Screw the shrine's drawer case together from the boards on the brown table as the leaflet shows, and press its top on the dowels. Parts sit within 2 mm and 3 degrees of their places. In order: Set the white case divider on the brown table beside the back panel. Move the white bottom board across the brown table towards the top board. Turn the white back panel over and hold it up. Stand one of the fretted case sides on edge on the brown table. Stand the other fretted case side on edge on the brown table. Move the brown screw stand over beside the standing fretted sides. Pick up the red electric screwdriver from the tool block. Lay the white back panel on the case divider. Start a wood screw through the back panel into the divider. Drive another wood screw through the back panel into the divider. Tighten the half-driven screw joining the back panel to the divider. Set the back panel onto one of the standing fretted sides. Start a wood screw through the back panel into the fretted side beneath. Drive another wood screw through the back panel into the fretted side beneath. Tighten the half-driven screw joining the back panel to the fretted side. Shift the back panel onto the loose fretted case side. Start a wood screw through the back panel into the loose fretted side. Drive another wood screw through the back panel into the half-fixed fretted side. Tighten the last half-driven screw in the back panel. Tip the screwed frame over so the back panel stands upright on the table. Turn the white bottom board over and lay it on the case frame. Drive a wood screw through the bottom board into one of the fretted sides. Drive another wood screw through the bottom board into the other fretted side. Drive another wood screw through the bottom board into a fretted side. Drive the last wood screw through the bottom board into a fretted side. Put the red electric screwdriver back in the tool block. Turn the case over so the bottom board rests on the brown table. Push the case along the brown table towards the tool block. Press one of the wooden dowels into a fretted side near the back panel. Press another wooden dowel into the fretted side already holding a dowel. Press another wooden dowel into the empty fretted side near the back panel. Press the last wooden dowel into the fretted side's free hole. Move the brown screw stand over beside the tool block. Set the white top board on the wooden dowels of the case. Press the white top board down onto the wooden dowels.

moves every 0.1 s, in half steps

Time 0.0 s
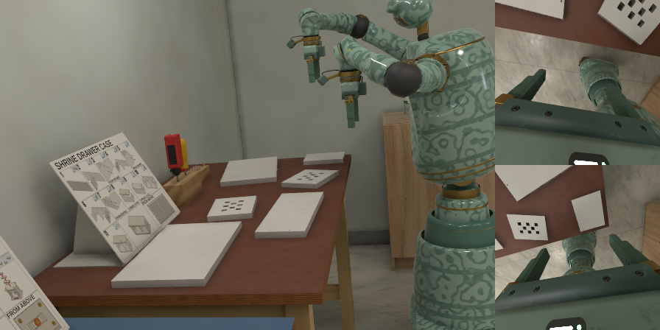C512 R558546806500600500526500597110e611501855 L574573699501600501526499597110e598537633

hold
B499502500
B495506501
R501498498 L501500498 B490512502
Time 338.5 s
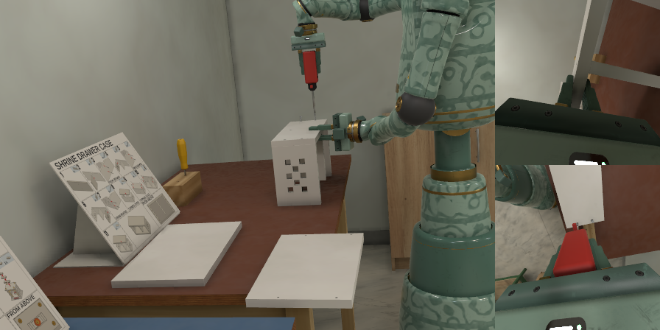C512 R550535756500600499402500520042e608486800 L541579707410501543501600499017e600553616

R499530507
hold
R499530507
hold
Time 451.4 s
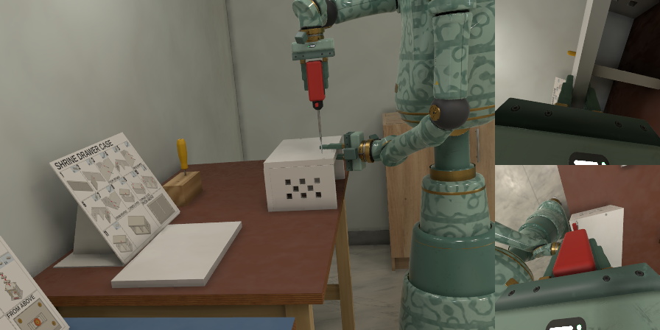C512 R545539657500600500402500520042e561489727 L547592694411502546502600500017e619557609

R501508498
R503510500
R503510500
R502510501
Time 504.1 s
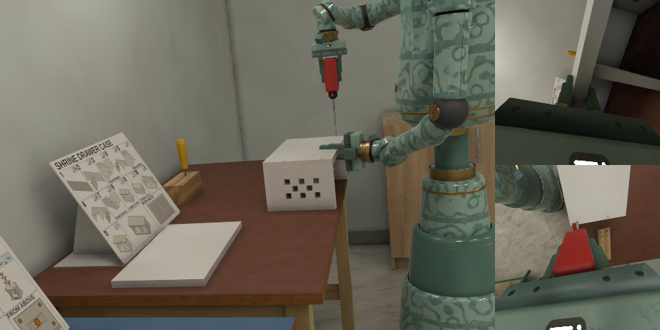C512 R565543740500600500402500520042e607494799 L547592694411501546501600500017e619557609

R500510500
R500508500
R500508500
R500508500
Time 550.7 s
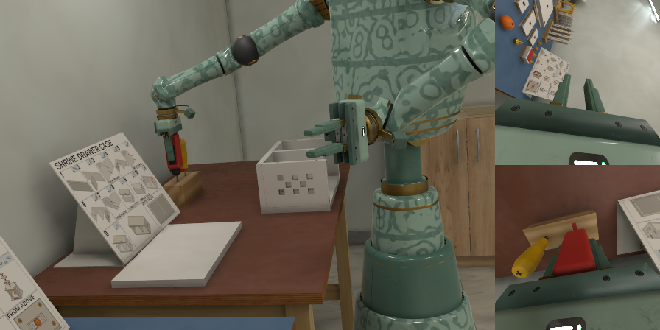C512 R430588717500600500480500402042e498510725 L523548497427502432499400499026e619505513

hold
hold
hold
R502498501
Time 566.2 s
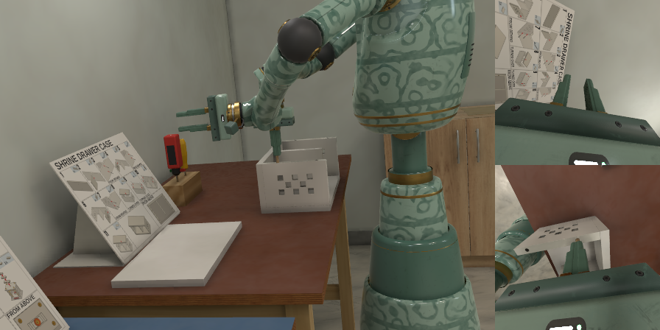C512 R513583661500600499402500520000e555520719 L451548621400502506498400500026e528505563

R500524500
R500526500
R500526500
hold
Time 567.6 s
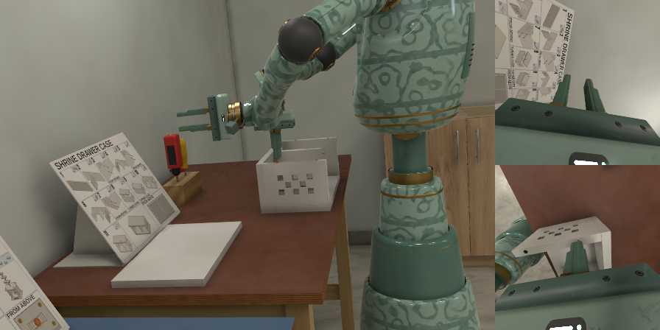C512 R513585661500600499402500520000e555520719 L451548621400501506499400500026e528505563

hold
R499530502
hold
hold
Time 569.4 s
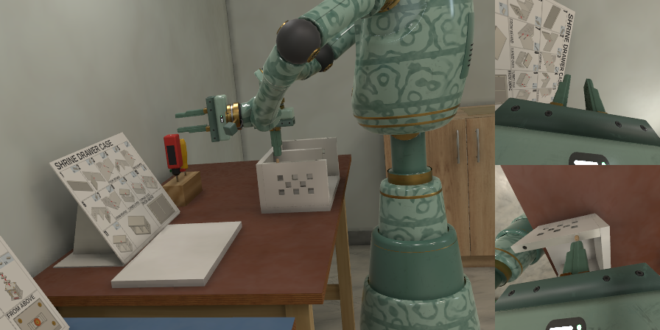C512 R514582664500600500402500520000e555521724 L451549621400502506498400500026e528505563

R529482596
R532494614
R532498619
R536500622
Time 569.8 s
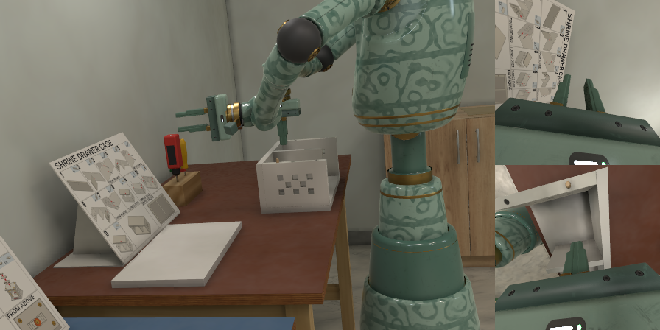C512 R520580686499600499402499520000e559523748 L451548621400502506498400500026e528505563

R537500623501500498519
R537500623
R536500622
R534500621
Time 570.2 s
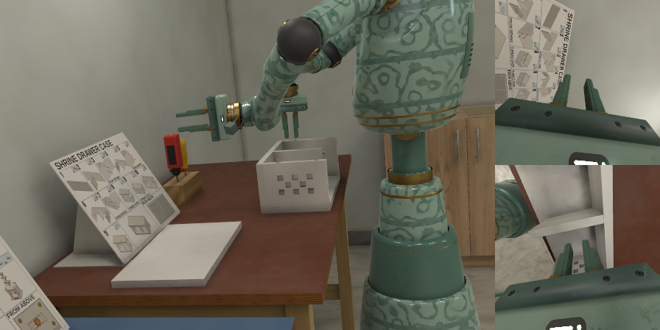C512 R527580712499600499402499520019e570521771 L451548621400502506498400500026e528505563

R536500622
R537500620e579484577
R537500620501500498500e581482569
R536500622
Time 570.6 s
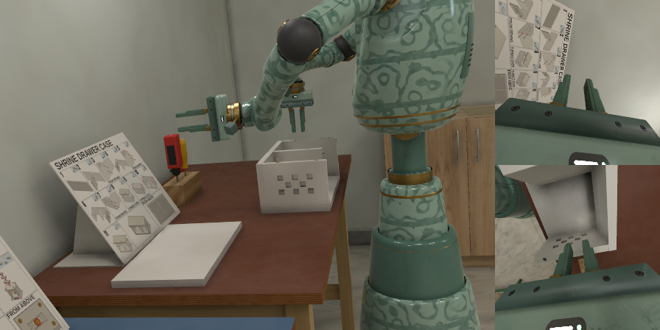C512 R534580734499600499402499520019e587518788 L451548621400502506498400500026e528505563

R532502619
R532518608
R529540596
R525568576
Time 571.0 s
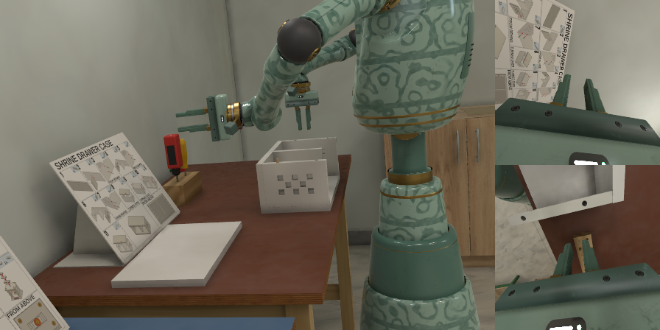C512 R541584760500600500402500520019e602513797 L451548621400502506498400500026e528505563

R519590558
R513596540
R509588526
R504562514
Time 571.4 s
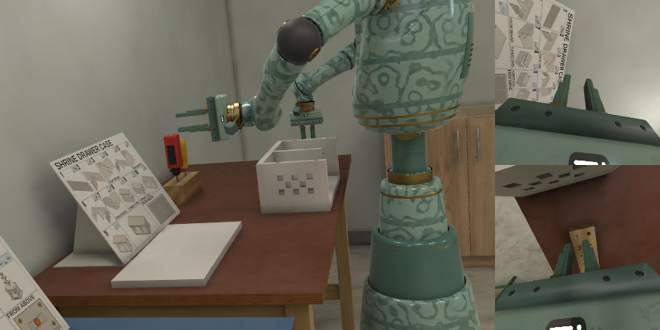C512 R544603770500600500402500520019e606519794 L451548621400502506498400500026e528505563

R502536504
R501516498
hold
R500500497500500500500
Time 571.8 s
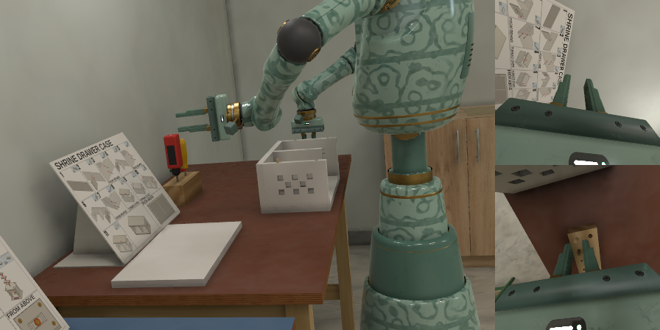C512 R544608771500600500402500520019e606521793 L451548621400502506498400500026e528505563

hold
hold
R501506498
R503514500
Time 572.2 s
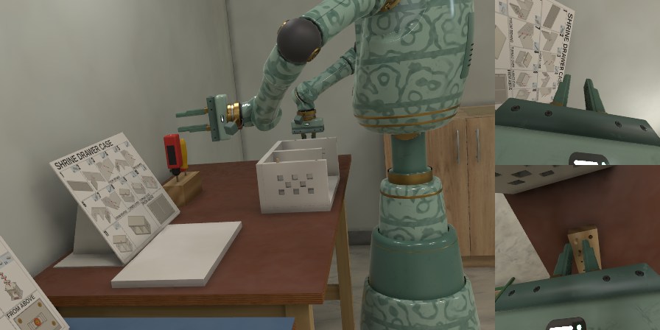C512 R544609770500600500402500520019e605521793 L451548621400502506498400500026e528505563

R504522498
R503524500
R503520500
R503516500
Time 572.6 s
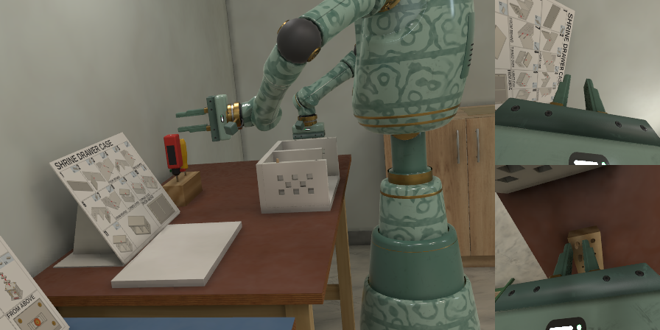C512 R545613770500600500402500520019e605523791 L451548621400502506498400500026e528505563

hold
R500502500
hold
R500498500500500500481
R500498500
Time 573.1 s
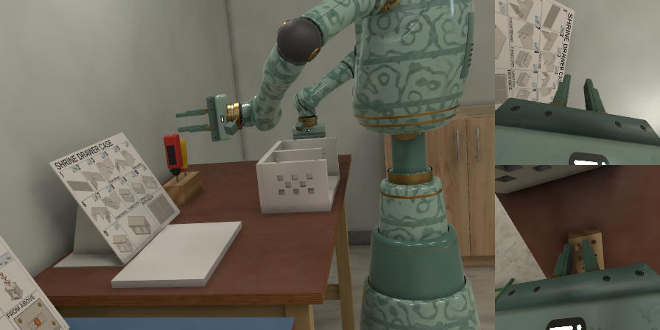C512 R545614770500600500402500520019e605524791 L451548621400502506498400500026e528505563

hold
hold
R500500500
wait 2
R500486500
R500468497
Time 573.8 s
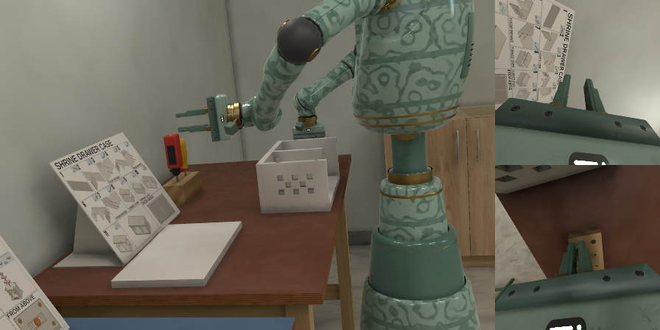C512 R545613770500600500402500520006e605523791 L451548621400502506498400500026e528505563

R499438492
R500412484
R498390475
R497380466
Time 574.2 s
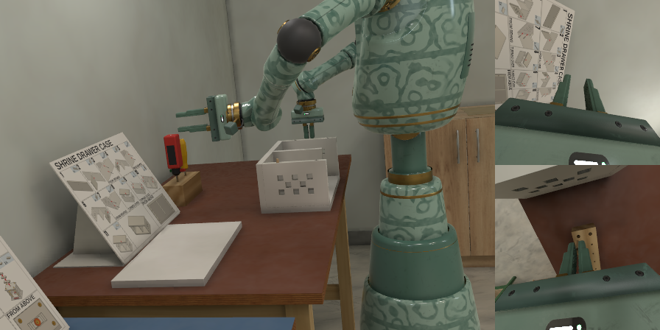C512 R544596767499600500402499520006e607516796 L451548621400502506498400500026e528505563

R497374461
R497374461
R497376461
R498380456
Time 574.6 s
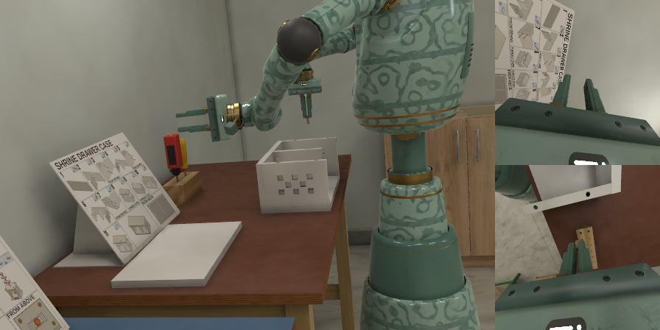C512 R544569759499600500402499520006e604507800 L451548621400502506498400500026e528505563

R498402438
R495432417
R493464391
R493486376
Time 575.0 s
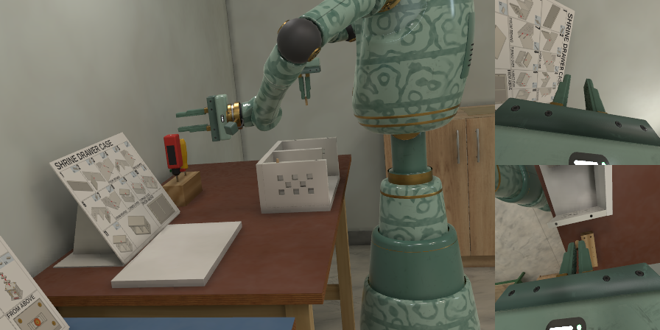C512 R543555746500600500402500520006e590502797 L451548621400502506498400500026e528505563

R493496369
R493498366499500502500
R493498366
R493498369e411508404
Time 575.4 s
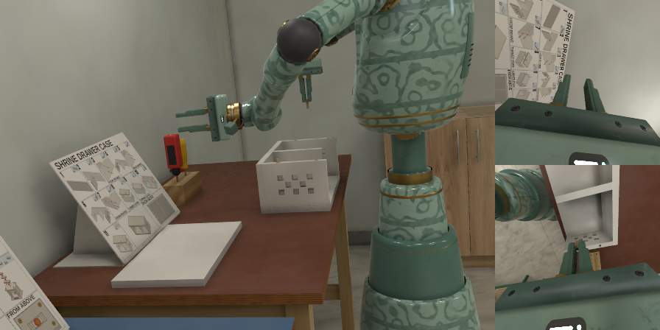C512 R542554718500600501402500520006e568503782 L451548621400502506498400500026e528505563

R495498367e420510393
R493500366e428506387
R493500366e439502380
R493500369e453502379
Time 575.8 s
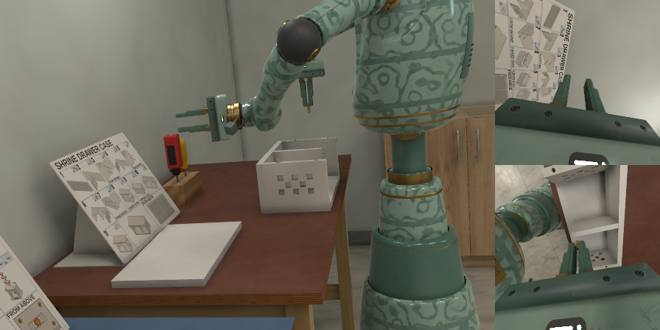C512 R540554687501600501402500520006e552504757 L451548621400502506498400500026e528505563

R494504371e468506381
R494518380e484518386
R496548402
R497576429
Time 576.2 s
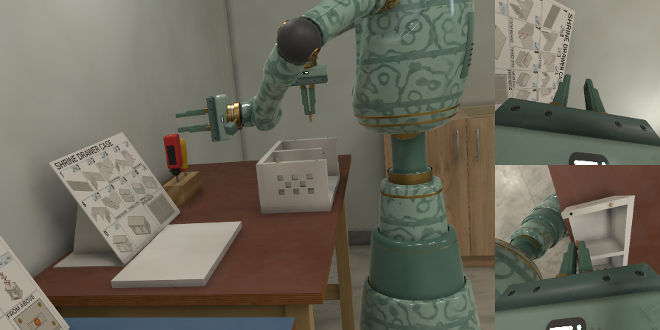C512 R539559662501600501402501520006e548507734 L451548621400502506498400500026e528505563

R498596453
R499598470
R501576483
R501548493
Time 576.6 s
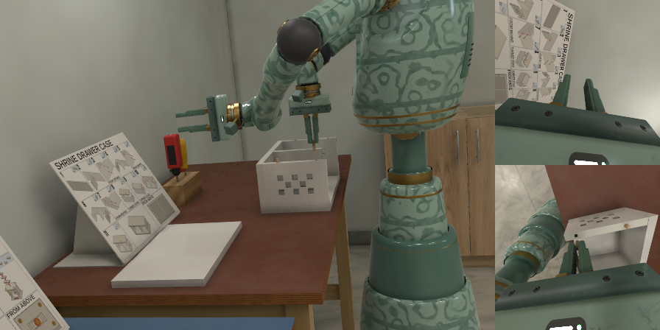C512 R539577654501600500402501520006e554519725 L451548621400502506498400500026e528505563

R498522499
R499508502
hold
R502500501
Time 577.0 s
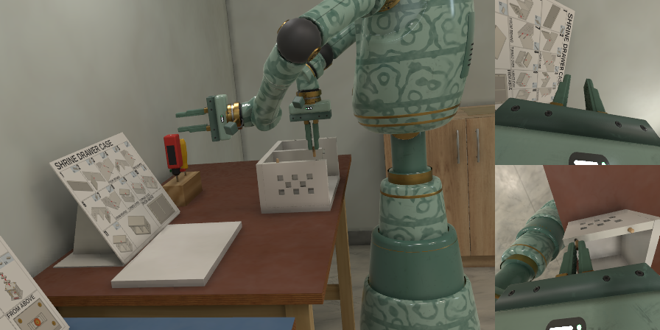C512 R539580654500600500402500520006e555520725 L451548621400502506498400500026e528505563

hold
R506504502
R507510504
R506514502
R502514501
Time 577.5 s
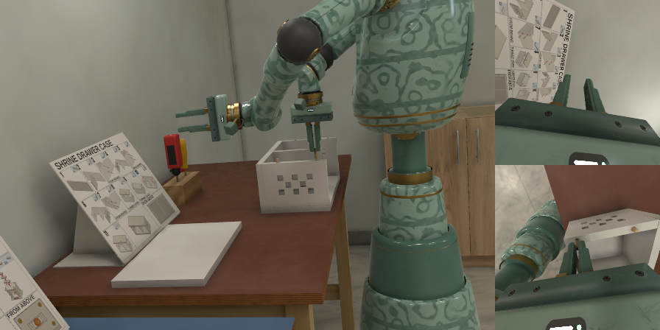C512 R540582655500600500402500520006e556522725 L451548621400502506498400500026e528505563

R502512501e508512499
R502510501
R502510501
R502512501
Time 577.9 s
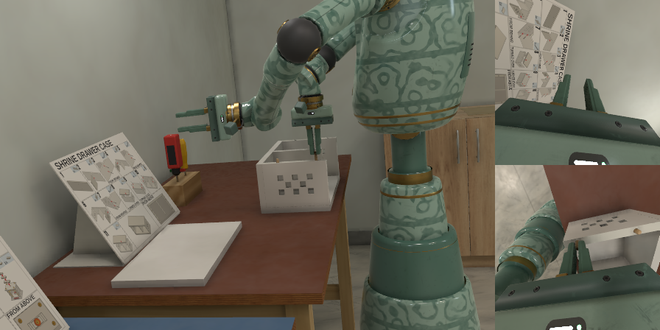C512 R540584654500600500402500520006e557523725 L451548621400502506498400500026e528505563

R502514501
R500514503
R502512501
hold
hold
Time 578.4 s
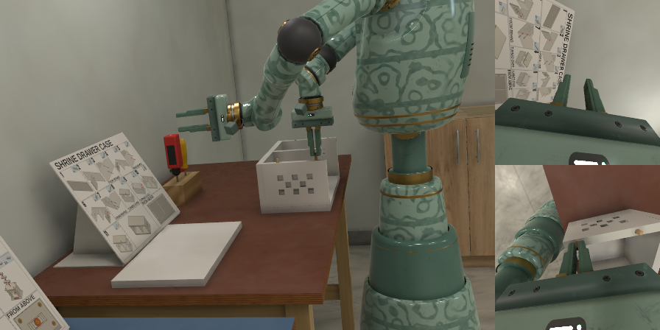C512 R540585654500600500402500520006e557524725 L451548621400502506498400500026e528505563

hold
R502504501500500500510
R500500500500500500509
hold
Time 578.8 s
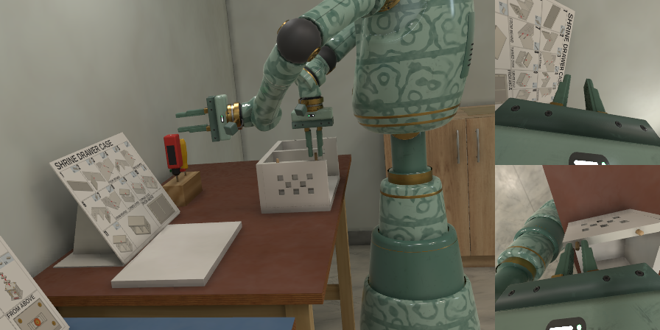C512 R540585654500600500402500520015e557524725 L451549621400502506498400500026e528505563

R501494498
R501484498
R500476500
R499482502
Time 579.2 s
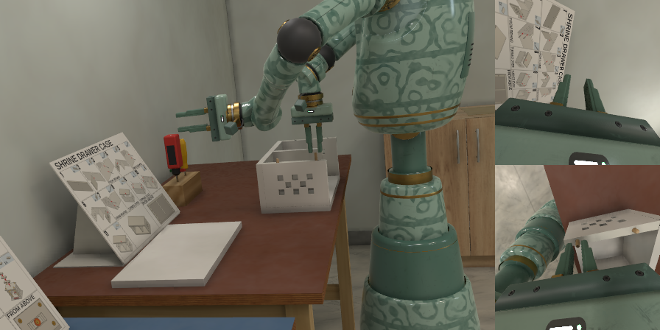C512 R540582654500600500402500520015e556522725 L451548621400502506498400500026e528505563

hold
hold
R503500500500500500485
hold
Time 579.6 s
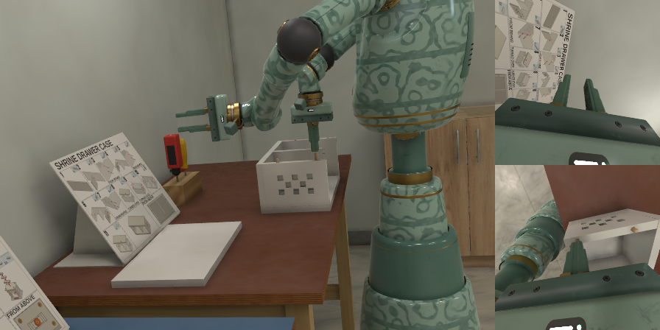C512 R540582654500600500402500520000e556522725 L451548621400502506498400500026e528505563

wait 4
R500500500
R500504500
R500508500
R500512500
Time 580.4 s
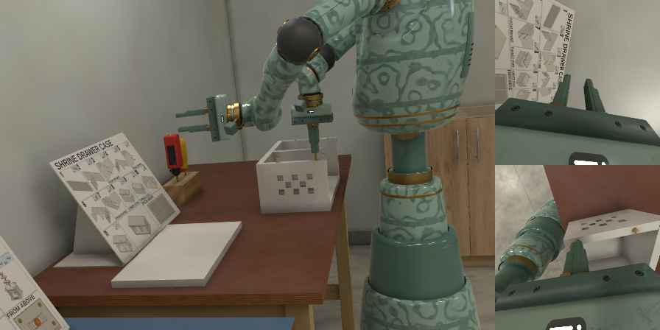C512 R540583654500600500402500520000e556522725 L451548621400502506498400500026e528505563

R502512501
R502516501
R502522501
R502524501
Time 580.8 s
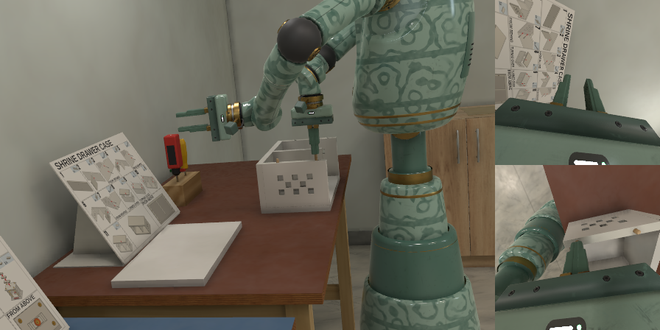C512 R540584654500600499402500520000e557523725 L451548621400502506498400500026e528505563

R502526501
hold
R502522501501500498500
hold
